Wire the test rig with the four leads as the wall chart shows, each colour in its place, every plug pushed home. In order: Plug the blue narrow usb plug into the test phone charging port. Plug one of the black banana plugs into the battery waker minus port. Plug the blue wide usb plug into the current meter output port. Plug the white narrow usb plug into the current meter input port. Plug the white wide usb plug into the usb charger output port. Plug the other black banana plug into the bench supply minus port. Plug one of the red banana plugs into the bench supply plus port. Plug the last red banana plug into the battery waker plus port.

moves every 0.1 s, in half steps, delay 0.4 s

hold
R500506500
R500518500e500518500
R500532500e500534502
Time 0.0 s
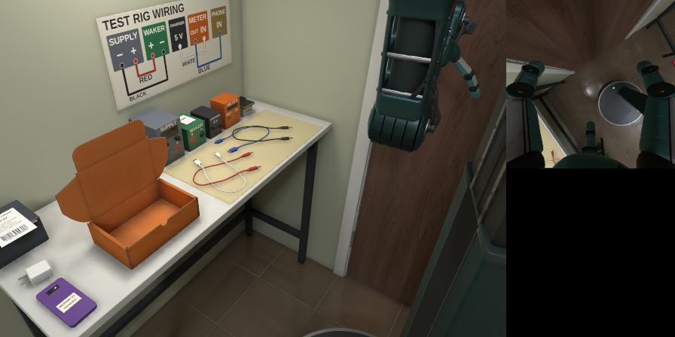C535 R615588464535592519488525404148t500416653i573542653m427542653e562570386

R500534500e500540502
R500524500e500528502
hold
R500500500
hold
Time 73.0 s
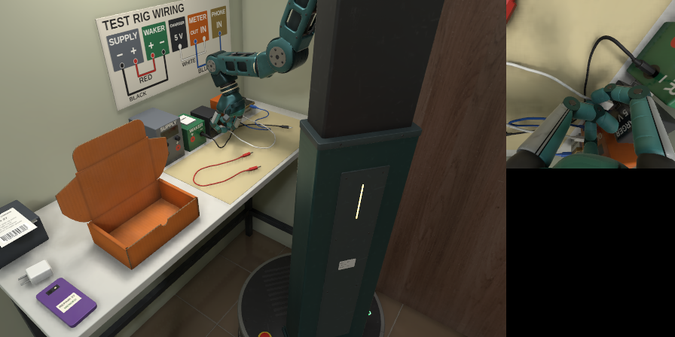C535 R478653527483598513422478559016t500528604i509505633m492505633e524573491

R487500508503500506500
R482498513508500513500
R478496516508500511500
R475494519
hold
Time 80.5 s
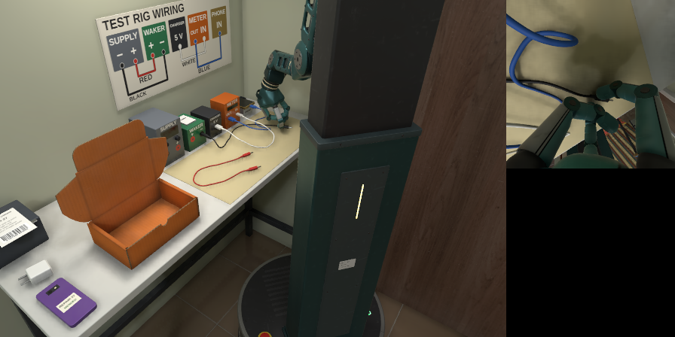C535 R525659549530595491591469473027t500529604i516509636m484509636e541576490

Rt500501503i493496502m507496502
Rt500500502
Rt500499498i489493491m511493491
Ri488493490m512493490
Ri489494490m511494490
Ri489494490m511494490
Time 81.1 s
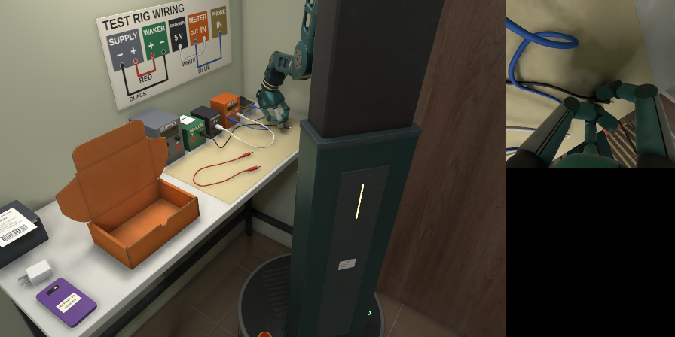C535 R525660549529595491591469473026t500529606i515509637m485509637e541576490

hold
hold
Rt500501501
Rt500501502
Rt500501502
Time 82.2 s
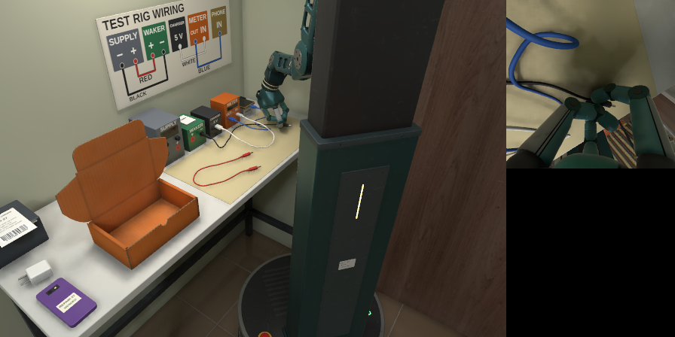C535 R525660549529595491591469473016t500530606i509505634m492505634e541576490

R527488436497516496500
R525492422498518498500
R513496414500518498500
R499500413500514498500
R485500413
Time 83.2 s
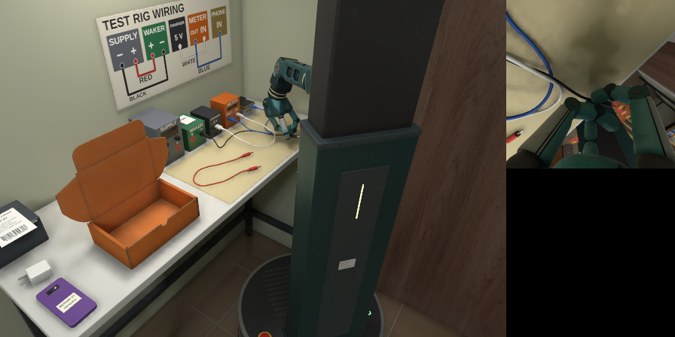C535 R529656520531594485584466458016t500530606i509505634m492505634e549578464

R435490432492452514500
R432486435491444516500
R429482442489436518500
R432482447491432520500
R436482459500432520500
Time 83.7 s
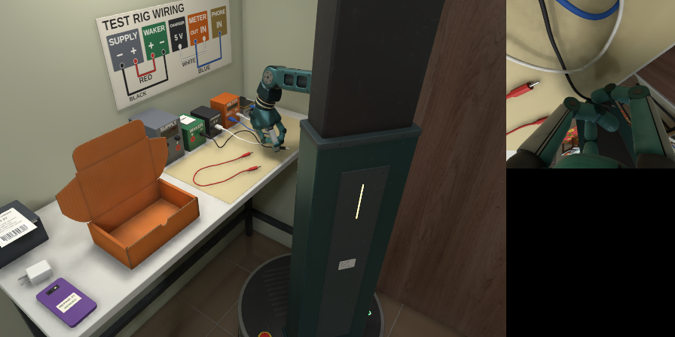C535 R517655499528595489593470478016t500530606i509505634m492505634e561576457

R443482465508434523500
R449482475513434526500
R454484480515432530500
R454484482512432532500
R456484481508432533500
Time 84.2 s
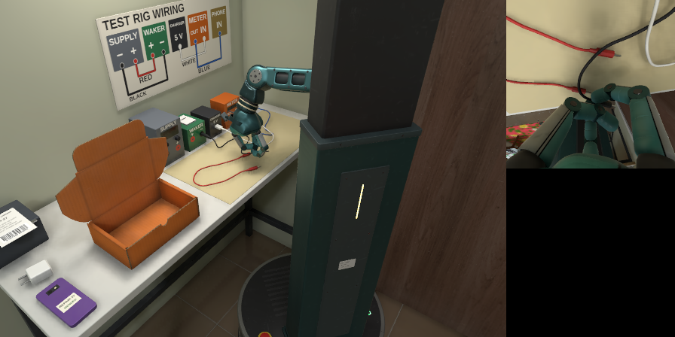C535 R499650486517599499592484536016t500530606i509505634m492505634e564576464

R456486483506432532500
R456486483505432530500
R453488486507434525500
R451488488511434518500
R452492490516438511500
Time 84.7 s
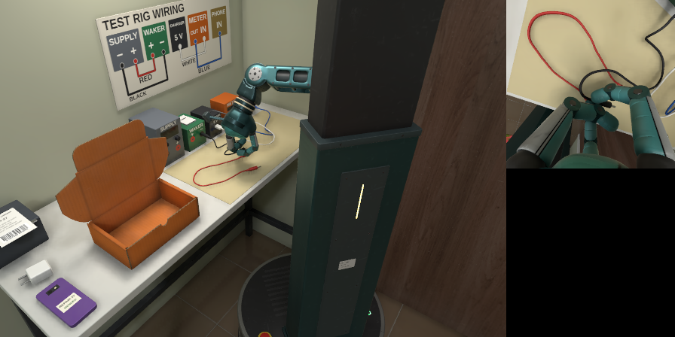C535 R487646481485598512556499583016t500530606i509505634m492505634e566576466

R450494491522440508500
R450494493524442510500
R448494493524444512500
R447498497522444510500
R441504500523444504500
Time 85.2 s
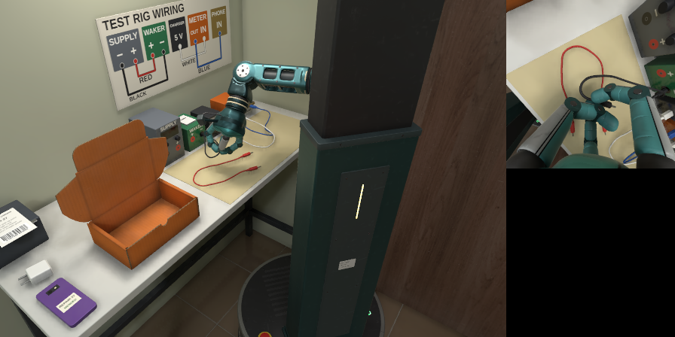C535 R473643477463593506501494600016t500530606i509505634m492505634e558577469

R436512507528444497500
R433518510531448490500
R439522513524456488500
R450526513514466487500
R468528514503478485500
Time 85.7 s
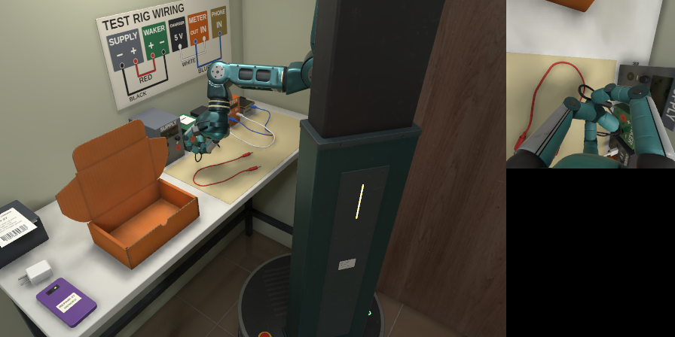C535 R459643476453588503452472583016t500530606i509505634m492505634e543578474

R482528511495488483500
R490522510491494485500
R493514505494498491500
R496506503497500496500
hold
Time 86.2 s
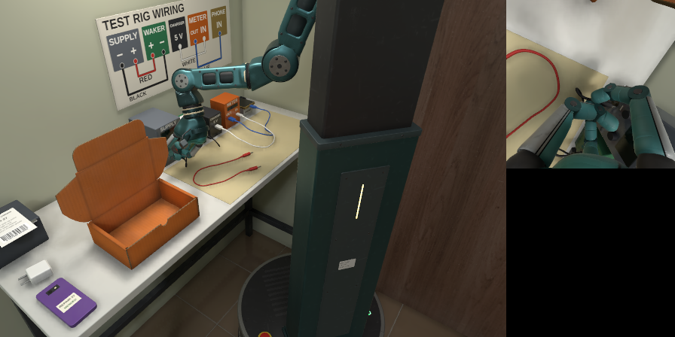C535 R446650479462593502425469559016t500530606i509505634m492505634e519574477

hold
hold
R496500503497500494500
R493498507494502491500
R491496508495502495500
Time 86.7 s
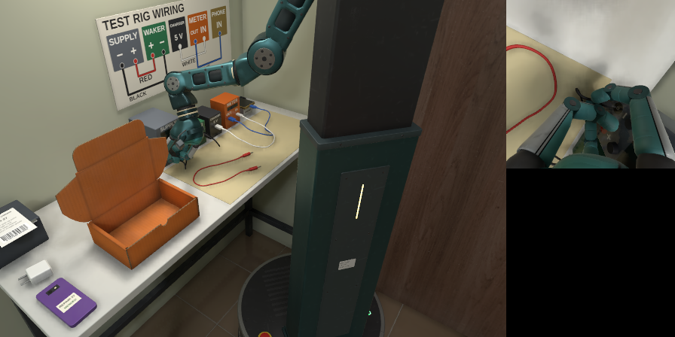C535 R445653480468595498423475558016t500530606i509505634m492505634e510570480

R491498508500500500500
R484498511508502513500
R480498516516506524500
R475496519514506522500
R473494519t500499499
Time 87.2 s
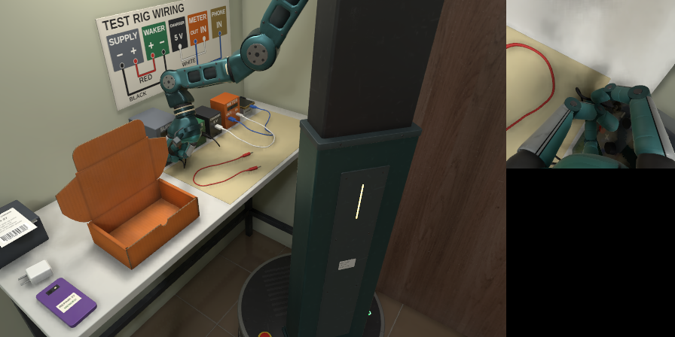C535 R444652481471596495422480560016t500530606i509505634m492505634e506568481

R473494517
R476496514
R485496509t500500501
R498498500
R504498497t500500499
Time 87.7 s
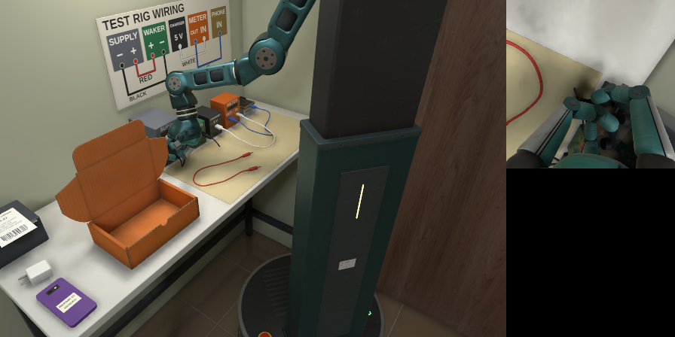C535 R441652483461592503427467559015t500529605i508505633m492505633e510570480

R507498495
hold
hold
R502500500t500490513i500500504m500500504
R500500500t500463530i505503504m494503504
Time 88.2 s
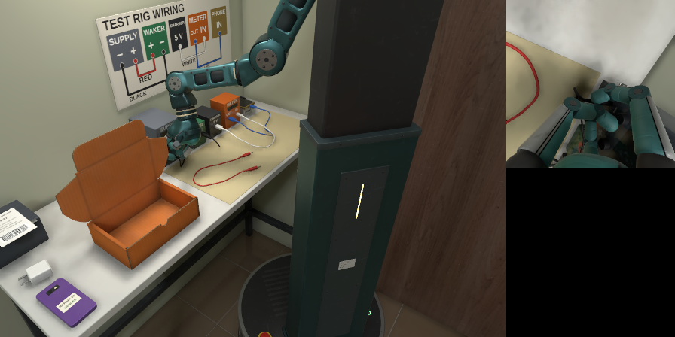C535 R440652483460591504428465560015t500529605i508505633m492505633e512571480

Rt500459529i509505504m491505504
Ri509505502m490506502
R502496500502500502500t500481508i504503500m495503500
R511492494505502503500t500481507i500500499m499500499
R522478484510504512500t500482507m502499499
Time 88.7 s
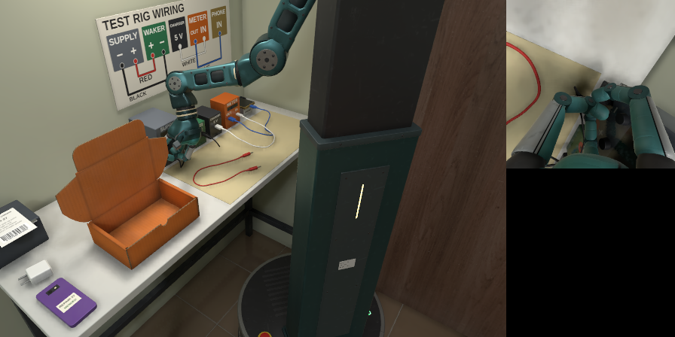C535 R440652483460591504428466560006t500509624i511506636m490506636e512571480

R529460479514506522500t500486505
R537452479515514530500t500495502
R540454485512526532500t500505499
R546470496495540527500t500509498
R548486508478550522500
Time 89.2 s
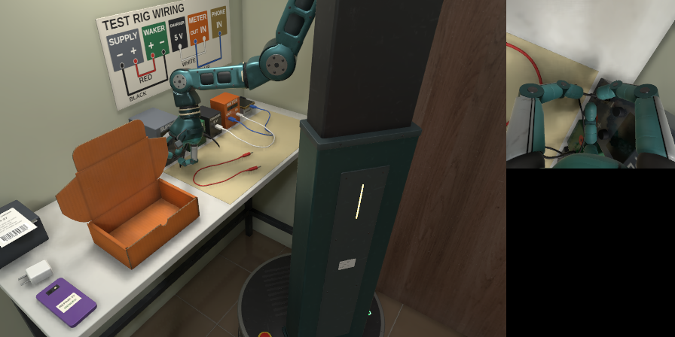C535 R442648481454588509431458559024t500476638i516509637m484509637e518573478

R549500516467554520500
R550504518461552521500
R550504518459548523500
R548502518462544525500
R548500520467542520500
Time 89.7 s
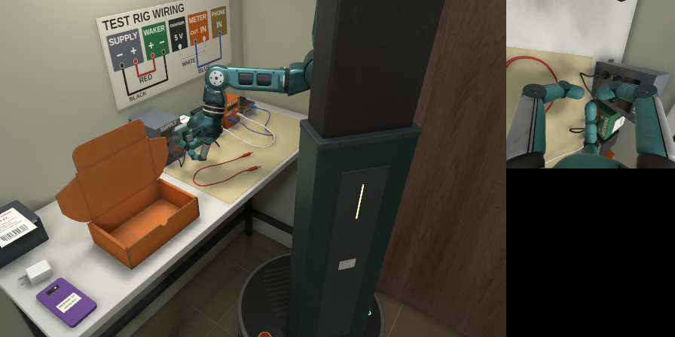C535 R453640481441577524465449578020t500481637i516509637m485509637e544578473

R551500521472544513500
R551500521477548498500
R550500520483554485500
R546502520488558470500
R542506519491558459500
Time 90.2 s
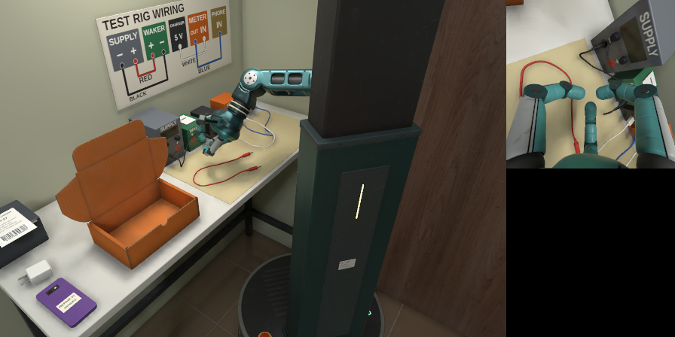C535 R466640486438574524511477597019t500482637i516509637m485509637e562577467

R536510520493560450500
R538518520492562445500
R538520520490560443500
R536520518486556446500
R529516513488542457500
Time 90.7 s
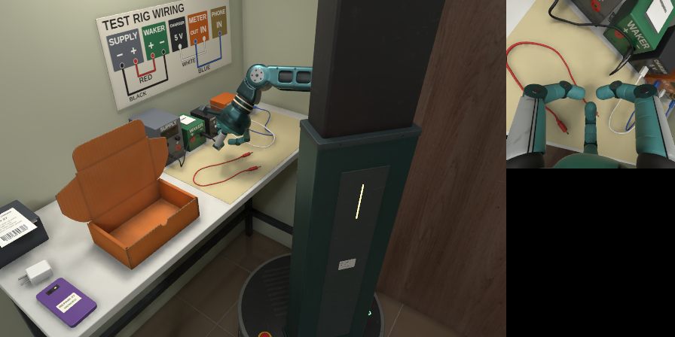C535 R480642492473588538553481583019t500482637i516509637m485509636e568575466

R520510509491528471500
R513504504495514485500
hold
hold
hold
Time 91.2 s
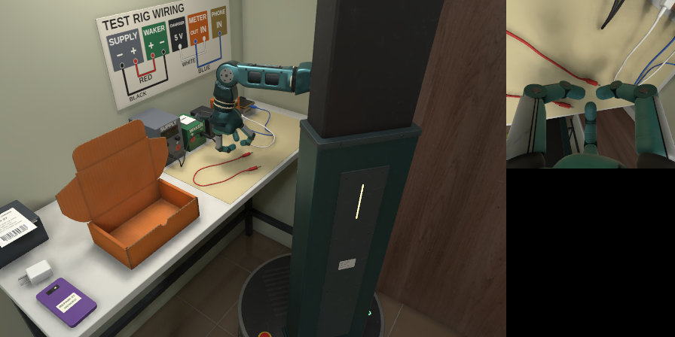C535 R490646496530591529572458556019t500482637i516509637m485509636e550578472

Rt500501505
Rt500507507
Rt500512501
Rt500519490
R500500500t500520488
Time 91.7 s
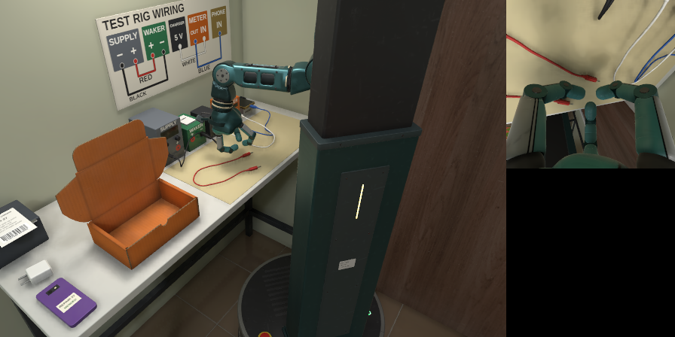C535 R491647496535590526572456554019t500482637i516509637m485509636e546578473

Rt500518487
Rt500517486
Rt500515485
Rt500514485
Rt500512486
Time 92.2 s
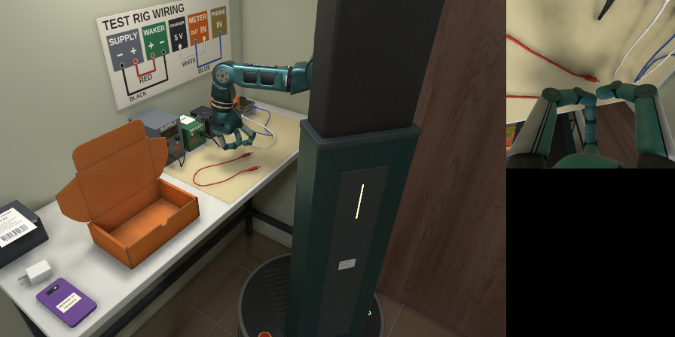C535 R491647496535590526572456554010t500504632i516509637m485509636e546578473

Rt500509490
hold
R500502500
R500510500496500503500
R498522502495502507500
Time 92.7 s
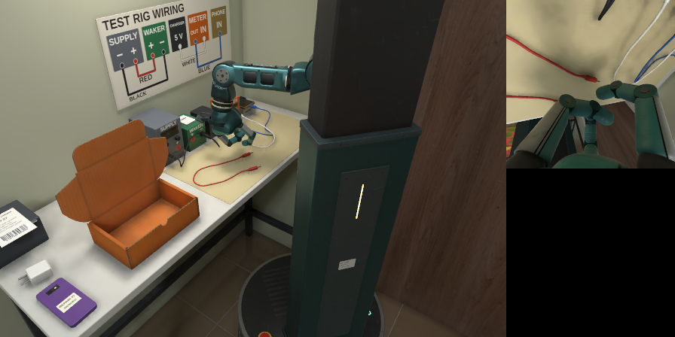C535 R491647496535590526572456554025t500526610i516509637m485509636e546578473

R499536504494504509500
R499544504492504512500t500499498
R501542504494502509500t500499497
R500536502497500507500
R498526500
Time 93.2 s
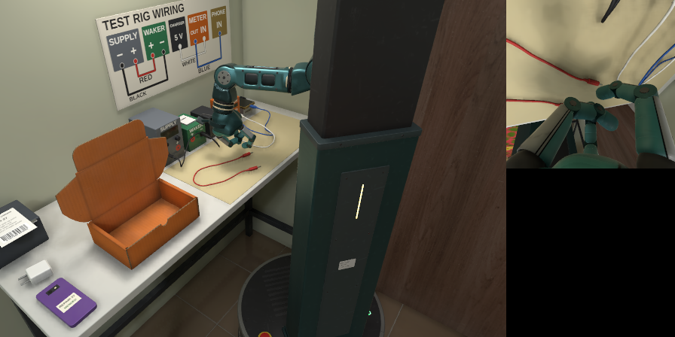C535 R490650497533591524574460554027t500530607i516509637m485509636e547578473

R500516500
Rt500500501
R500502500498500500500
Rt500501502
Rt500501502
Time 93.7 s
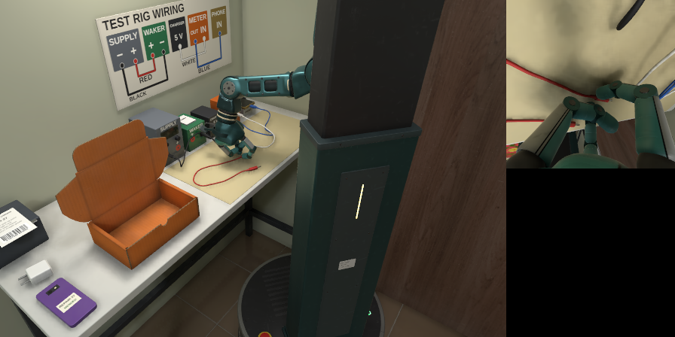C535 R490659497528594520577466554026t500529604i516509637m485509636e547578473

Ri493496501m507496501
Rt500499498
Ri489493491m511493491
Ri489493490m511493490
Ri489494490m511494490
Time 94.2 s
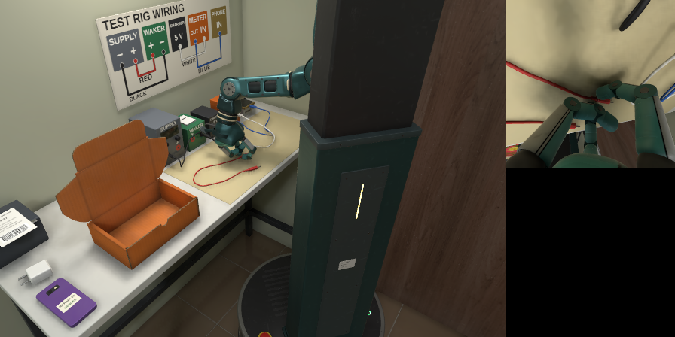C535 R490660497528594519577466555027t500529606i516509637m485509637e546578473

Ri489494490m511494490
hold
Rt500501501
Rt500501502
Rt500501502
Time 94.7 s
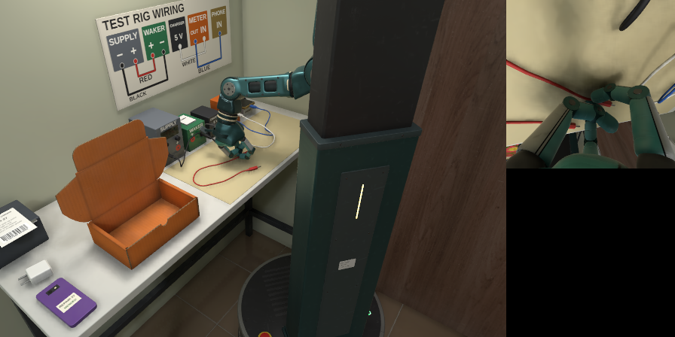C535 R490660497528594519577466555015t500528604i509505634m492505634e546578473

hold
hold
R500492500502500498500
R500482500504500497500
R496468499506496499500
R493458497510488500500
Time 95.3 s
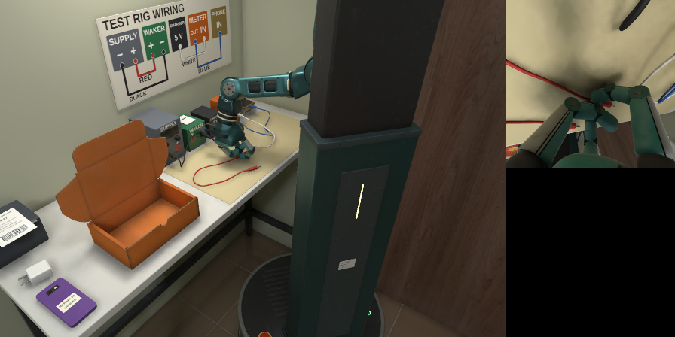C535 R490660497528594519577466555016t500530606i508505634m492505634e546578473

R485452495513474514500
R478452492513462528500
R474454488511450537500
R470458489509444541500
R466468490509440539500
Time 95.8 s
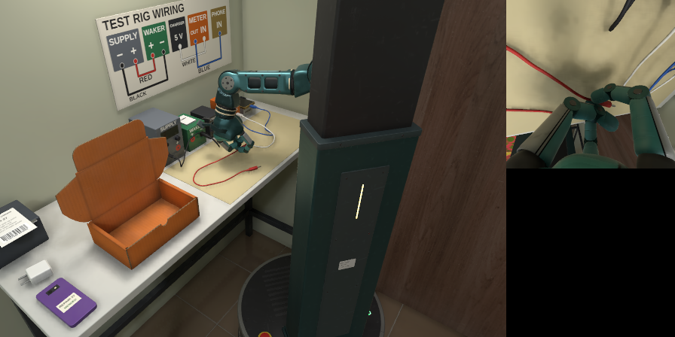C535 R489652497526593526573463557016t500530606i508505634m492505633e548578472

R464478490510438533500
R460490491513438526500
R460498491514440520500
R460502491514440508500
R460500491516442497500
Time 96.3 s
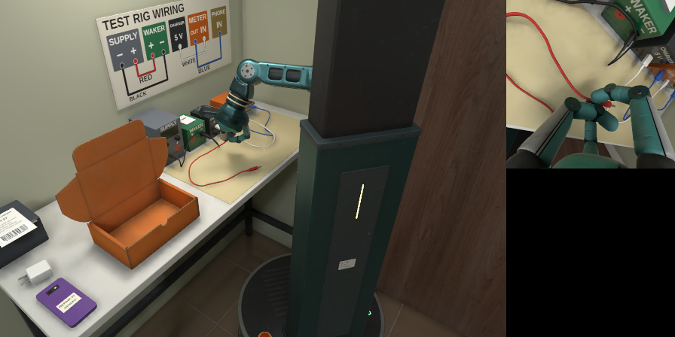C535 R480642494478591536548478585016t500530606i508505634m492505633e562577468

R460500491520446486500
R462502491522446478500
R460506493524444473500
R460510493523442471500
R462514493521442470500
